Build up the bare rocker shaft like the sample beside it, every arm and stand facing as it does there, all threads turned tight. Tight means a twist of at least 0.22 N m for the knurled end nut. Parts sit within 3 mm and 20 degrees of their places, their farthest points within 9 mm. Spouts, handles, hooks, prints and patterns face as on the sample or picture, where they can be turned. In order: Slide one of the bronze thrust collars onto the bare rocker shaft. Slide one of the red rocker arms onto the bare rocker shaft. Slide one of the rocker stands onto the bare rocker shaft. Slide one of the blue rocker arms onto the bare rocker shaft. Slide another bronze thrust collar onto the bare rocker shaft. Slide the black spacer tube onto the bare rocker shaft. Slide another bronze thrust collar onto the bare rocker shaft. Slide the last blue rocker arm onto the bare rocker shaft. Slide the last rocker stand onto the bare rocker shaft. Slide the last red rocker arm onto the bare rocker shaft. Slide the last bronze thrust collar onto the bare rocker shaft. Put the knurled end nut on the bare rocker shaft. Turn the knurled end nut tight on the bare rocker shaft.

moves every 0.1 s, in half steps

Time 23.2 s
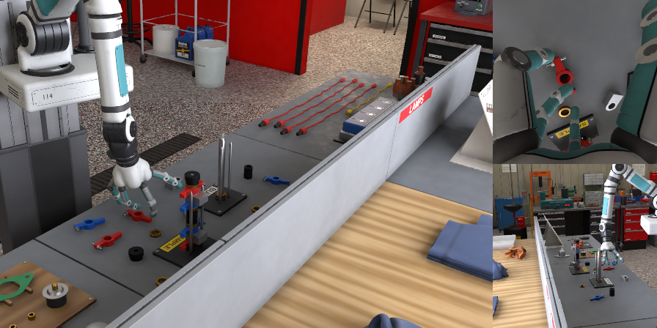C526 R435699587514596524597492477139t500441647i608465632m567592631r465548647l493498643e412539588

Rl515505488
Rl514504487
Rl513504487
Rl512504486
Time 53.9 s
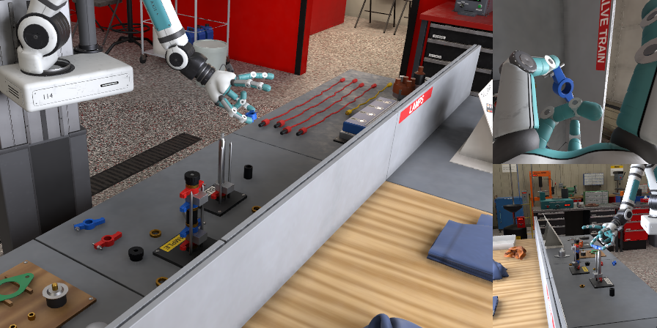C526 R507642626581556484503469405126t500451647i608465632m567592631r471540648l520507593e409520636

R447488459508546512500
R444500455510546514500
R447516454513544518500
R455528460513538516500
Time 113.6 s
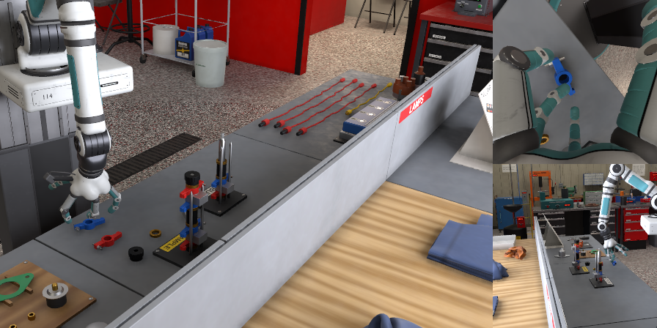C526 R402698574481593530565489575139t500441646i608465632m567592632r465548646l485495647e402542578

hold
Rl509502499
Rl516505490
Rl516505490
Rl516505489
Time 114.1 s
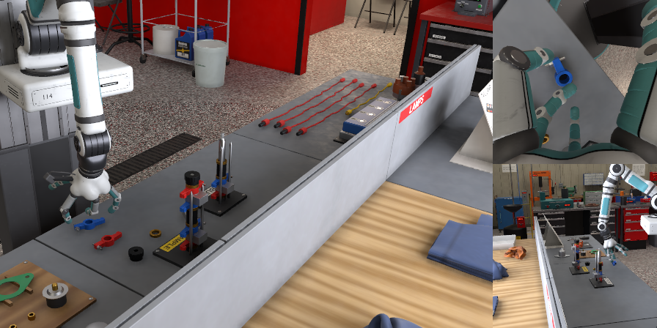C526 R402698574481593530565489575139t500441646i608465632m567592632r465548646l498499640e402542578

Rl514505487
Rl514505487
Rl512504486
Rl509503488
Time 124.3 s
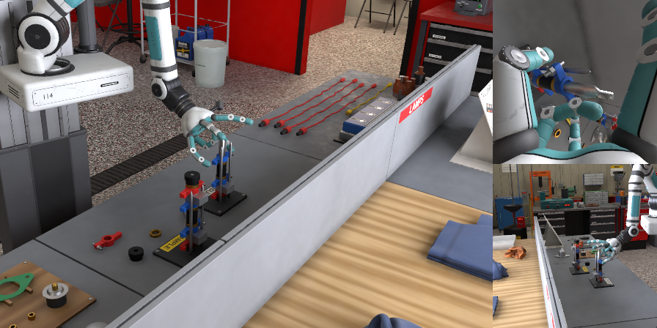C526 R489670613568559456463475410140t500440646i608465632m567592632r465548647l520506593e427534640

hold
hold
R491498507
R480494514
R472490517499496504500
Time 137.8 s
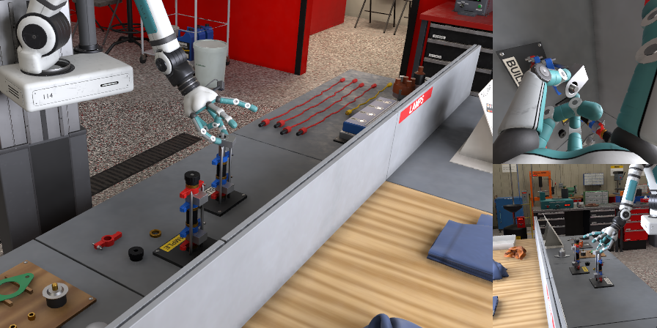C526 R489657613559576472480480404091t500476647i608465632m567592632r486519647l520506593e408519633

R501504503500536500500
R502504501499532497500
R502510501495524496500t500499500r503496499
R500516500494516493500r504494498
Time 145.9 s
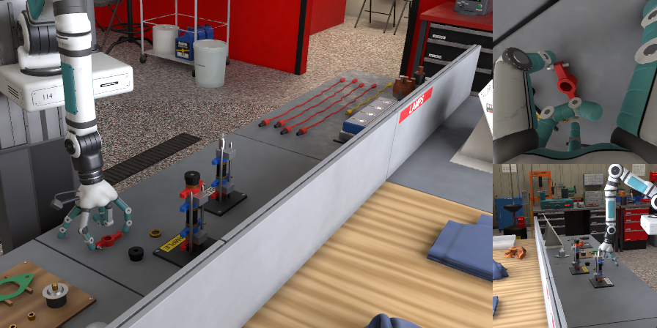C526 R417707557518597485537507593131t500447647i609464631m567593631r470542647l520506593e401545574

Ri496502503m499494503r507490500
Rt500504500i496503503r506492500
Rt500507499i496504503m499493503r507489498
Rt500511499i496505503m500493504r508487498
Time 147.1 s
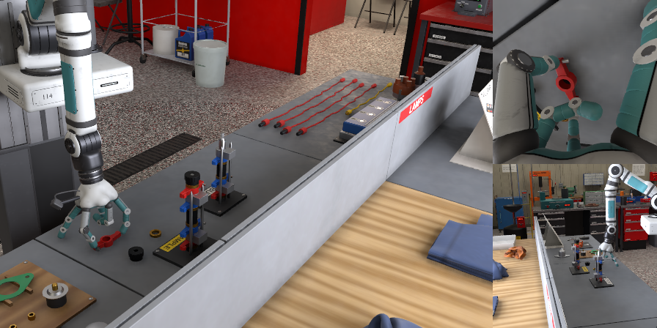C526 R417707557519597484536508593122t500452646i609465632m568593632r471533646l520506593e401545575

R501488503
R510466502493490491500t500499502i499500499m500500499r504503501
R519446505488476487500t500492503i502499497m501501498r502510503
R534438511485464484500t500492502i502499497m502502497r498510503
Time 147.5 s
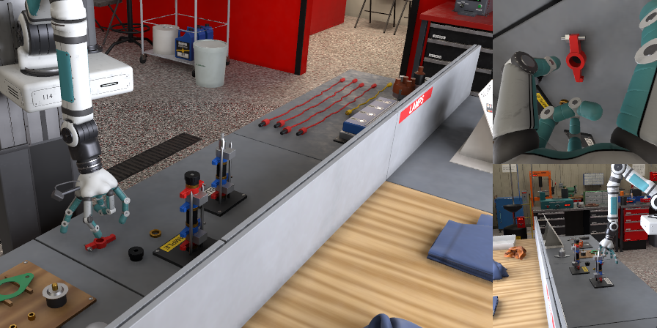C526 R419698558527594481526511596119t500452647i608465632m567591632r477534647l520506593e398539578

R549442518485454484500
R555450525487450482500
R551456528489448483500m500501500r499500500
R549458529491448484500
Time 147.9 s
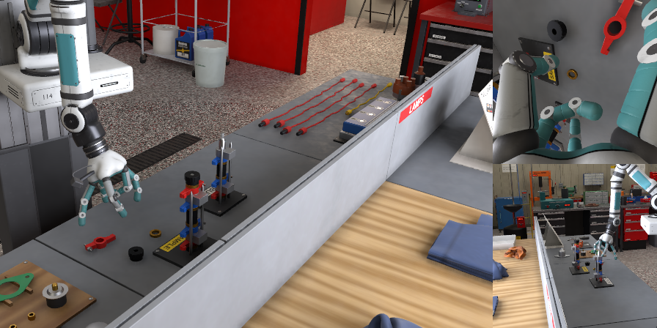C526 R431686564545588487490520597122t500451647i608465632m567592631r475535647l520506593e396531585

R546460532491448484500
R543464533492448482500
R540466534494448483500
R539466534493448485500
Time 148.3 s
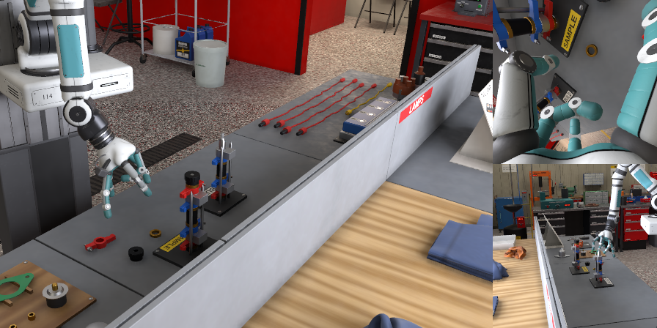C526 R440677572558581502456529585122t500451647i608465632m567593632r475535647l520506593e393528589

R539468534493446485500
R536470535492446486500
R532470534492448486500
R530472533493446489500
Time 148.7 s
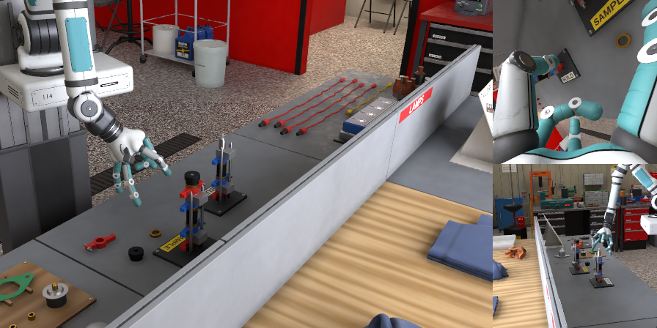C526 R447670580561576522430540559122t500451647i608465632m567593632r475535647l520506593e393526592

R531474531493446491500
R531474531493446491500
R531474531493446491500
R530476528490446492500
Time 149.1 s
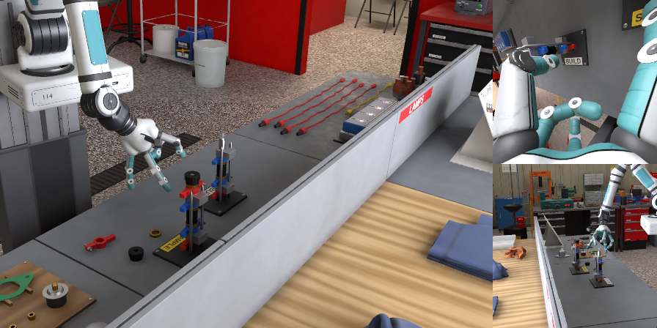C526 R453664587553574541415548523122t500451647i608465632m567593632r475535647l520506593e395525595

R530478528489446494500
R530478528489446496500
R530478528488446498500
R530480528488448498500
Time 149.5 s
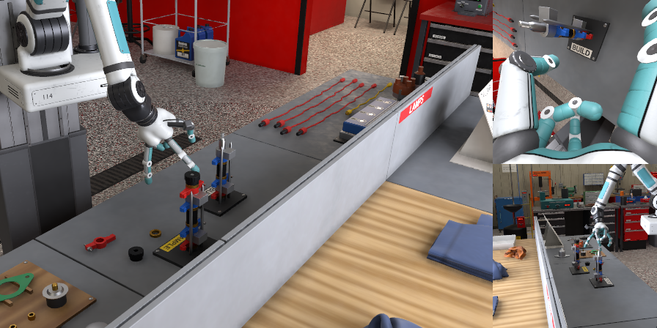C526 R459658594536577552415550483122t500451647i608465632m567593632r475535647l520506593e399524599

R532482527488448498500
R532482527487448500500
R534482528485446501500
R536482529485446501500
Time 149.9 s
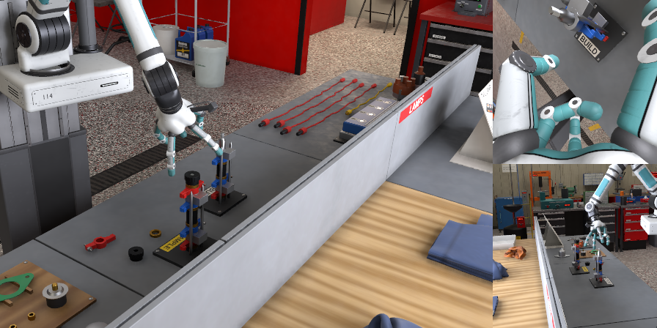C526 R465654600514583554431547445122t500451647i608465632m567593632r475535647l520506593e405524605

R537482527485448501500
R539484527484450503500
R541486526482450502500
R546488526480448503500
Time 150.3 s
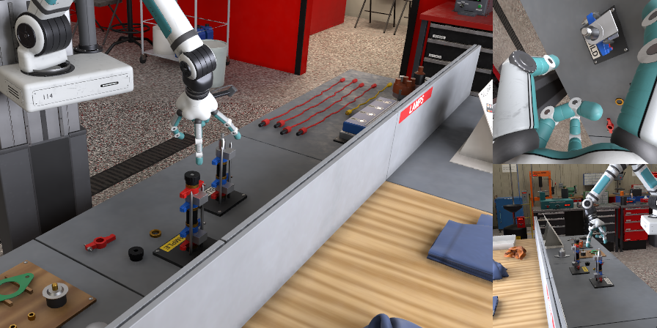C526 R472650606493590543458537417122t500451647i608465632m567593632r475535647l520506593e411525612

R548490527480448503500
R554492527479450505500
R559494524477452504500
R561498521477454504500
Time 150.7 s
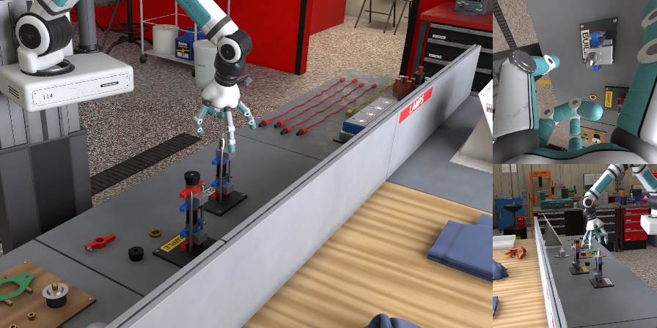C526 R483649610477595522492520402122t500451647i608465632m567593632r475535647l520506593e419528619

R560502516480460503500
R551506511484470503500
R536508507489480502500
R520506503494490500500
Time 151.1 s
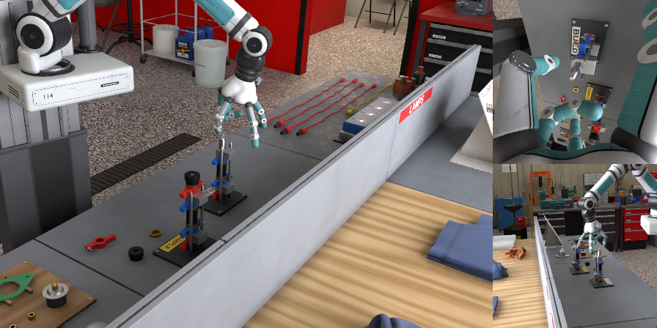C526 R492649612473596506512509401122t500451647i608465632m567593632r475535647l520506593e426534625

R510504502496496499500
R504502500
hold
hold
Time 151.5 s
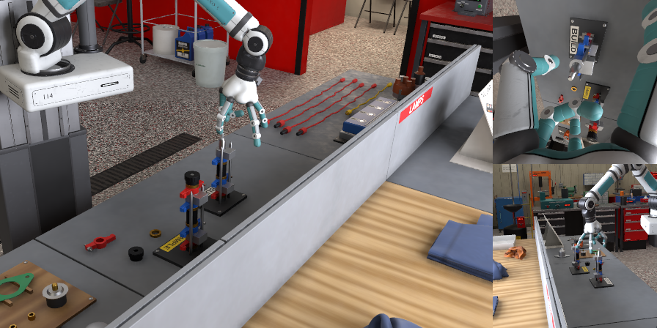C526 R493649612473596504513508401122t500451647i608465632m567593632r475535647l520506593e427534625

R496506494501496503500
R483512487505490504500
R461518479509480504500
R440520471514468503500
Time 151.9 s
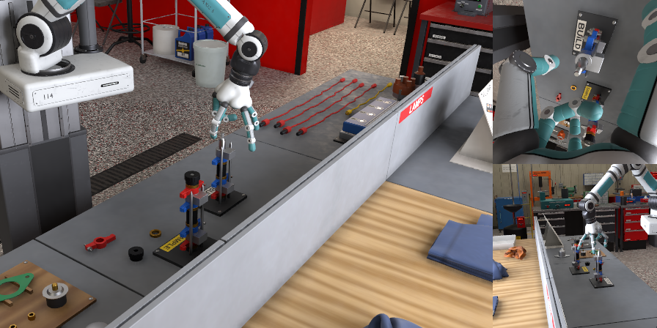C526 R486652609471595506524513404122t500451647i608465632m567593632r475535647l520506593e426533624

R430518465516460504500
R428516460518454503500
R428518458522450500500
R432518455522448498500
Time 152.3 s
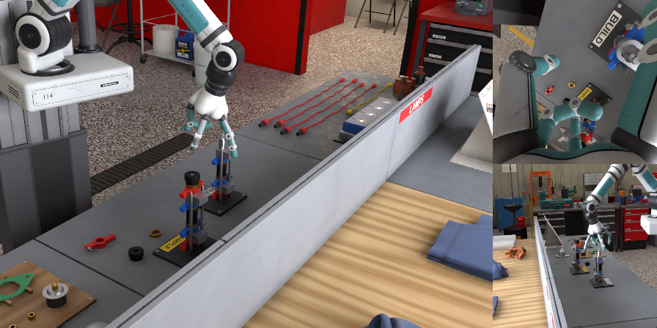C526 R469655600468594509556527421122t500451647i608465632m567593632r475535647l520506593e420529619

R436518454522448498500
R442520455521450495500
R447520454521450495500
R449520453522448493500
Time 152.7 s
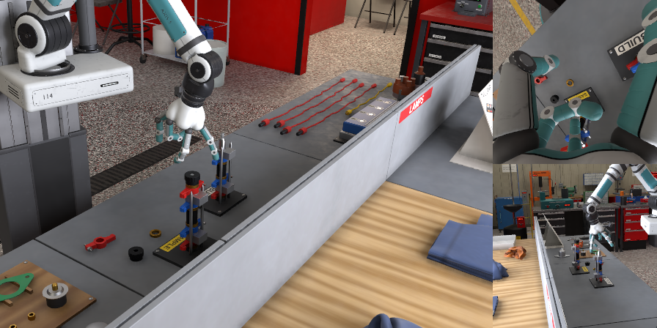C526 R456659590468594512582534454122t500451647i608465632m567593632r475535647l520506593e415527614

R450524451521448491500
R452526452521450491500
R454528453521450491500
R454530451519450490500
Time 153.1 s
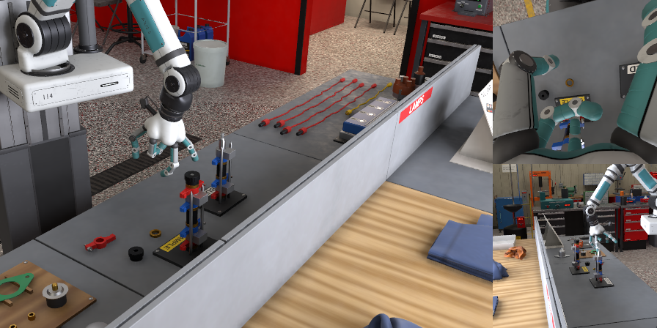C526 R445665580470594516595531494122t500451647i608465632m567593632r475535647l520506593e411527607

R454530451519450490500
R454532451519450488500
R456538451519448488500
R456540451518448487500
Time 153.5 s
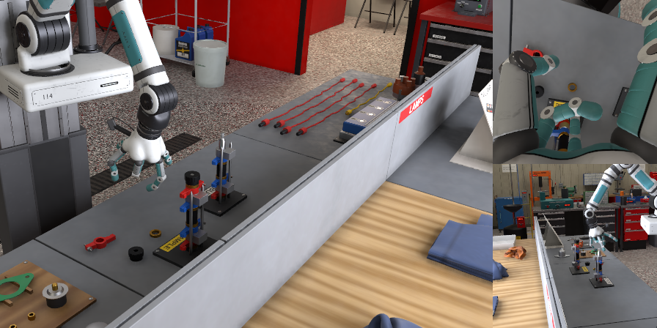C526 R434672569472594519592520535122t500451647i608465632m567593632r475535647l520506593e409530598

R454544451518450487500
R452548452518450486500
R451556454518450486500
R449564455516450485500
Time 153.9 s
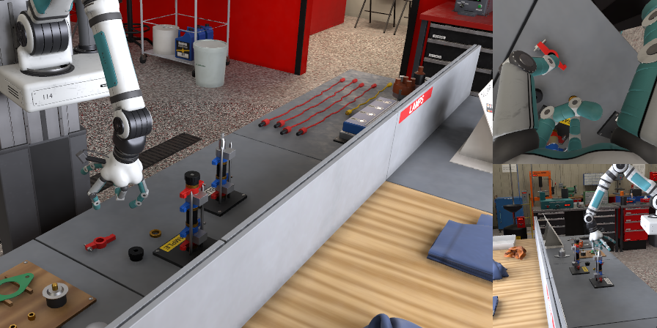C526 R423684558475594522573503568122t500451647i608465632m567593632r475535647l520506593e407536587

R453568461516454487500
R459568472514460490500
R473558486511470493500
R487542495508480495500
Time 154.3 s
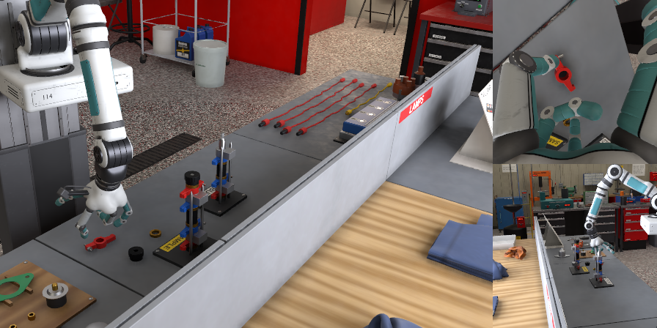C526 R415697553476593526552490585122t500451647i608465632m567593632r475535647l520506593e406547576

R496522500505488498500
R500508500
R502502501
hold
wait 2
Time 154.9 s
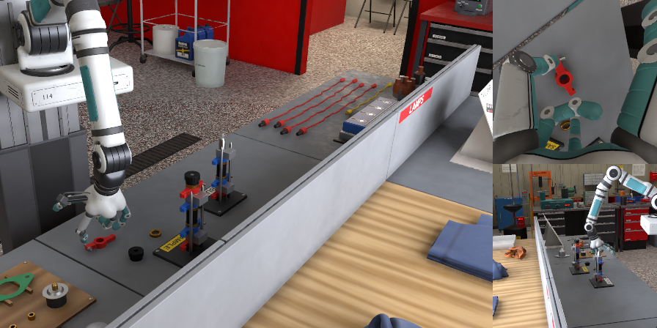C526 R414699553475593526549489586122t500451647i608465632m567593632r475535647l520506593e406549574

Rt500490500r491512500
hold
Rr492511499
hold
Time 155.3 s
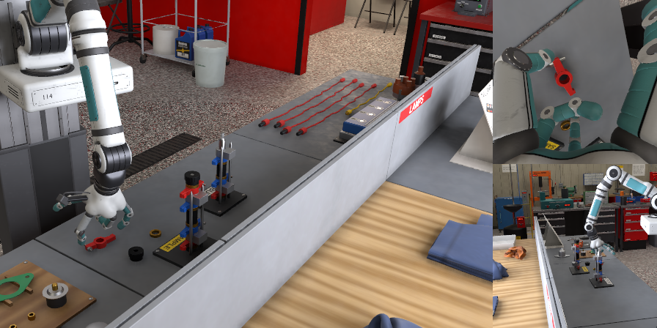C526 R414699553475593526549489586138t500442647i608465632m567593632r466546647l520506593e406549574

Rr498502500
Rr499501500
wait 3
R500510504
R498520506
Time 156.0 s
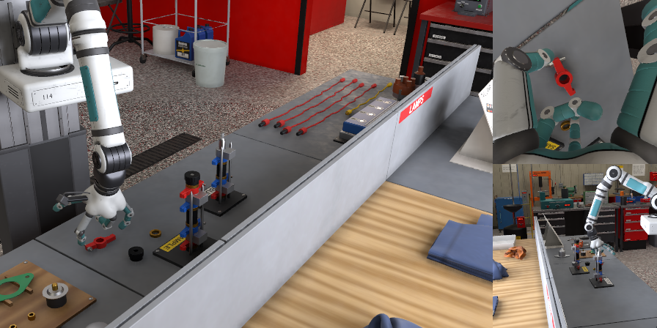C526 R414699554475593526549489586139t500441647i608465632m567593632r465548647l520506593e406549574

R498526506
R501526503
R502522501
R502516501
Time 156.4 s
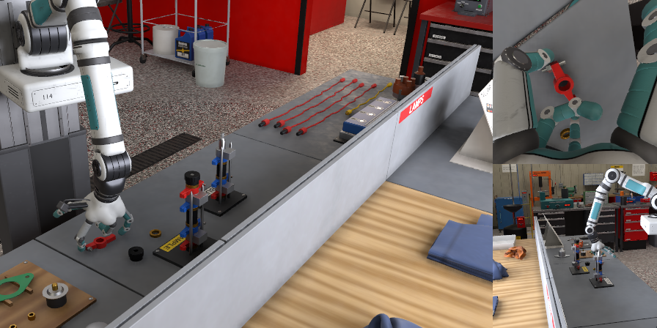C526 R413705554475593527549488586139t500441647i608465632m567593632r465548647l520506593e407553572

R502510501
hold
hold
hold
Rt500510500r509488500
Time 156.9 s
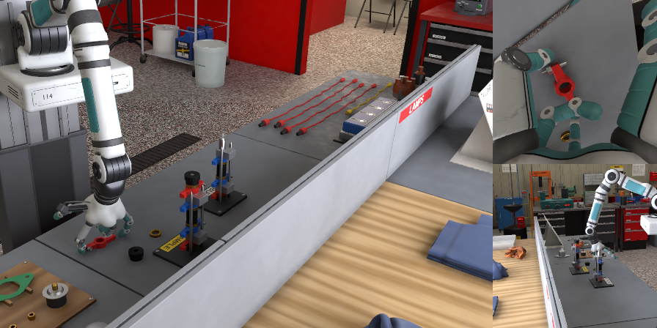C526 R413706554475593526549489586139t500441647i608465632m567593632r465548647l520506593e408554572

hold
Rr508489500
Rt500504499r505492500
Rt500507498r507488499
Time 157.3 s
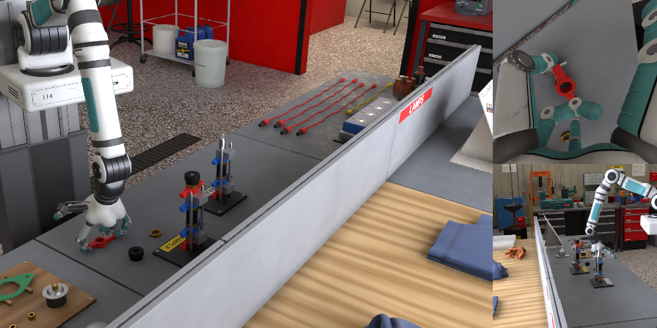C526 R413706554475593526549489586127t500448647i608465632m567593632r472540647l520506593e408554572

Rt500510497r508486497
Rt500513497r508484496
Rt500515496r507482495
Rt500517496r506481495
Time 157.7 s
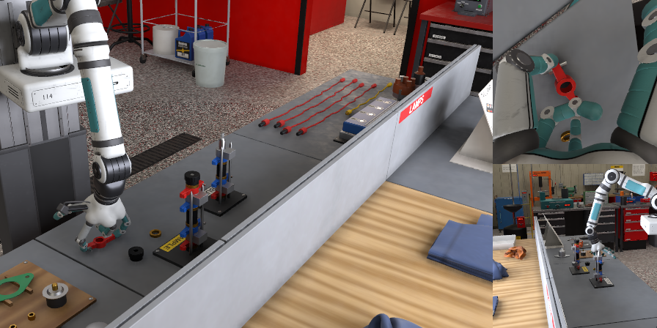C526 R413706554475593526549489586126t500449646i608465632m567593632r474539648l520506593e408554572

Rt500518496r504480495
hold
hold
R503486499
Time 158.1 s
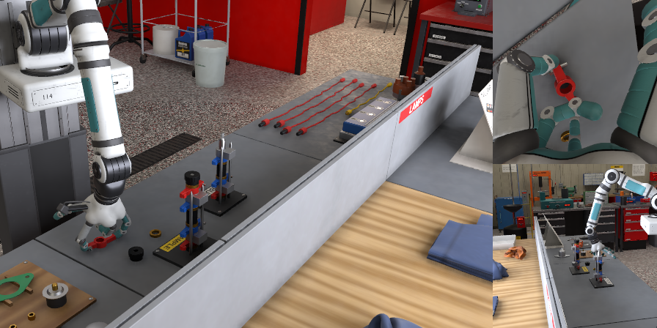C526 R413706554475593526549489586126t500451646i608465632m567593632r471539648l520506593e408554572

R504470501497504501500
R507450505491514501500
R515436512484526503500
R529426524480538503500
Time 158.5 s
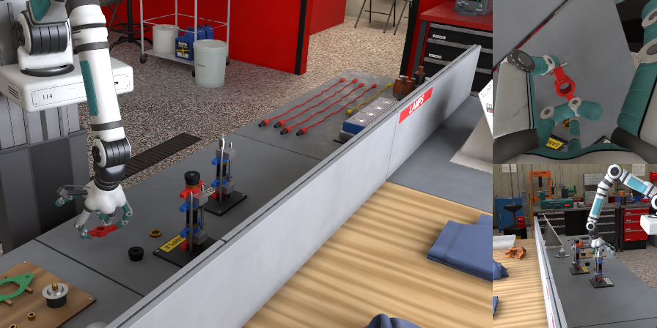C526 R415695555477595523558495581126t500451646i608465632m567593632r470539648l520506593e405544578

R543424538478544502500
R550430549476548502500
R552440554477548500500
R550450553480550497500
